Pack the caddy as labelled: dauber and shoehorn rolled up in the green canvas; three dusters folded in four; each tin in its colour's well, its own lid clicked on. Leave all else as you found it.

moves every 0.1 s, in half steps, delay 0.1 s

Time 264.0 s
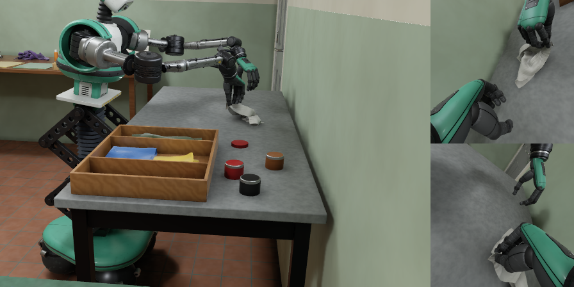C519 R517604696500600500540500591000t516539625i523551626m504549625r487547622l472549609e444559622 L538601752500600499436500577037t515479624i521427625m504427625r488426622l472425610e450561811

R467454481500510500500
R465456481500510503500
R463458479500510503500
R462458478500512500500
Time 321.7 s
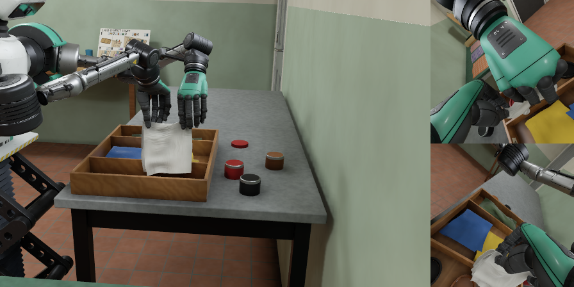C519 R460585536500600502509498600000t514537625i521551626m505552626r487549623l472549609e414552445 L486585533500600504509496600000t516458625i521445627m503448626r487453622l472451610e434560613

R502514545504500499500 L503514542504500499500
R503520542504500499500 L503520542506500501500
R503520542507500500500 L504520541507502500500
R503522539 L503522539
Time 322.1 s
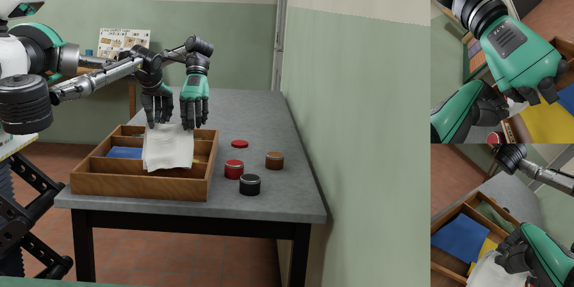C519 R461589545500600505509495599000t514537625i521551626m505552626r487549623l472549609e417554450 L487588543501600507509493599000t516458625i521445627m503448626r487453622l472451610e433561618

R502524538504500499500 L503526539504500499500
R502526538506500498500 L504526537506500501500
R503528535506500498500 L503528535507500500500
R503530535506500498500 L503530532506500498500
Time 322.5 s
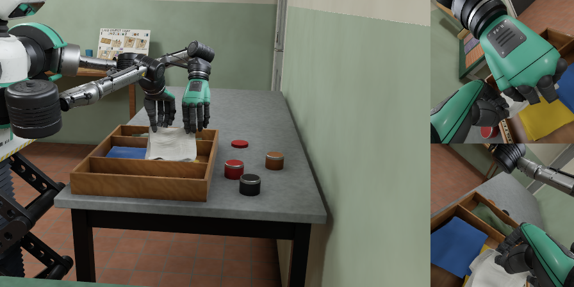C519 R462595554501600509509491599000t514537625i521551626m505552626r487549623l472549609e419558455 L488594552501599512510488599000t516458625i521445627m503448626r487453622l472451610e431563622

R501532533506500501500e507516520 L503532532504500499500
R503532532506502501500e505512518 L503532532504500499500
R503534532506502498500 L503534532507500500500
R501534529506500498500 L502534528507500500500
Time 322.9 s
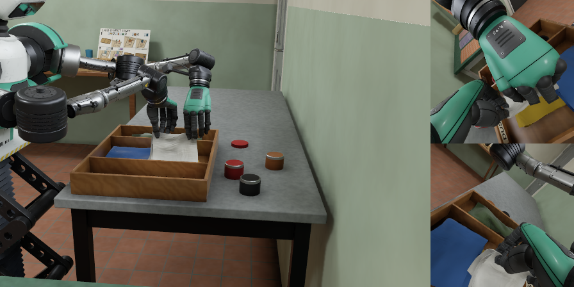C519 R463601560501599512509487599000t514537625i521551626m505552627r487549623l472549609e420561459 L488601558501599515509485598000t516458625i521445627m503448626r487453622l472451610e429565626

R501528522506500498500 L502528520504500499500
R502520516504500499500 L502518516
R500510510 L500510507502500499500
hold
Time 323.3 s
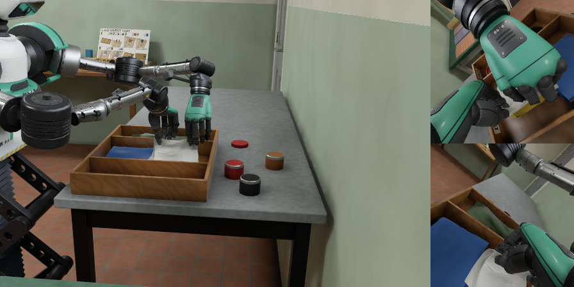C519 R463607565502599516509484598000t514537625i521551626m505552627r487549623l472549609e421564462 L489606563502598518509482598000t516458625i521445627m503448626r487453622l472451610e428566628

hold
L500498500
R499498498 L500498500
R498490494 L499490496
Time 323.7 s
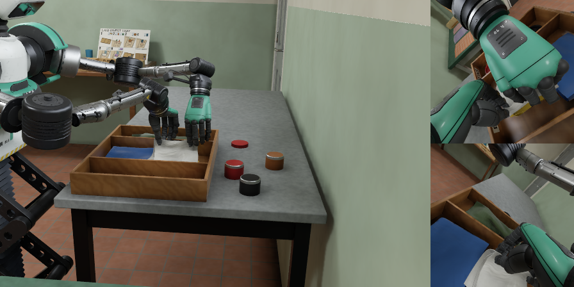C519 R463607565502599516509484598000t514537625i521551626m505552627r487549623l472549609e421564462 L489606563502598518509482598000t516458625i521445627m503448626r487453622l472451610e428566628

R499482488498500501500 L499482488498500501500
R497470482496500501500 L499470481496500501500
R495462476 L498462477496500501500
R497458475496502501500 L498458477496500501500
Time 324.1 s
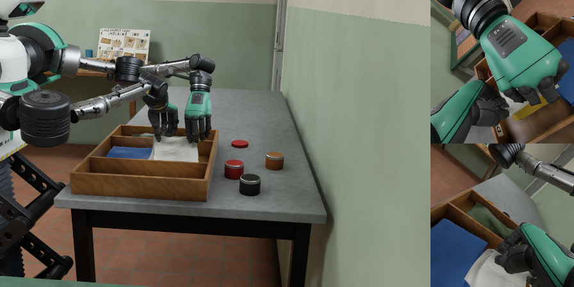C519 R463601561502599514509486599000t514537625i521551626m505552627r487549623l472549609e420562459 L488601559501599516509484598000t516458625i521445627m503448626r487453622l472451610e429565626

R497460475494502502500 L497458478
R497458478496500501500e500470486 L497458478496500501500e509480491
R496458481496500501500 L498456480496502501500
R497456482494500502500 L499456481496502501500
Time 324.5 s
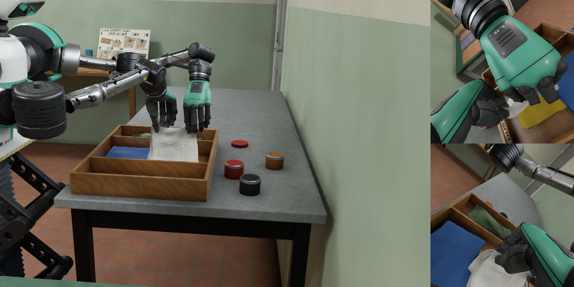C519 R462591556501599510510490599000t514537625i521551626m505552627r487549623l472549609e420556456 L488591554501599513510487599000t516458625i521445627m503448626r487453622l472451610e431561623

R497454482494500502500 L498452484493500500500
R497456482496500501500 L498454484
R497454482496500501500 L498456484496500501500
R496456481493500500500 L498458480494500502500
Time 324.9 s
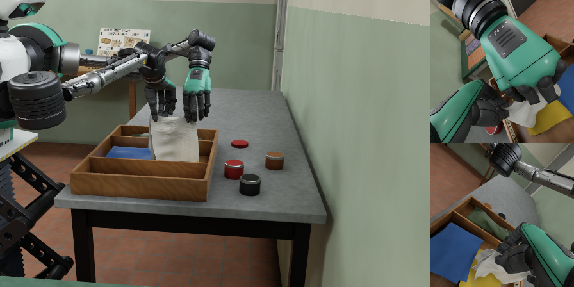C519 R462583553501600507510493599000t514537625i521551626m505552627r487549623l472549609e420551455 L487582550501600509510491599000t516458625i521445627m503448626r487453622l472451610e432558621

R495460476493500500500 L497458475493500500500
R496464471496500501500 L496464471494500499500
R496468466496500501500 L497468465496500501500
R495472462494500502500 L498472462496500501500
